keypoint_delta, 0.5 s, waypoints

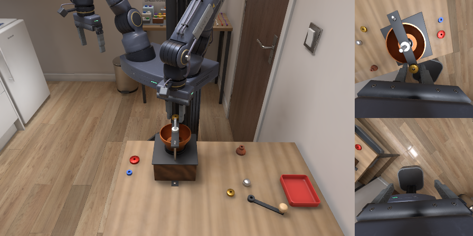R -341 372 971, 0 100 0, -79 0 61, 110. L -5 503 667, 0 100 0, -90 0 43, 33. Base. Camera 1500, 0 61 80, 100 0 0

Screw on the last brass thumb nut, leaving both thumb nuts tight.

R500500500 L505478495494500495508501505 B500500500
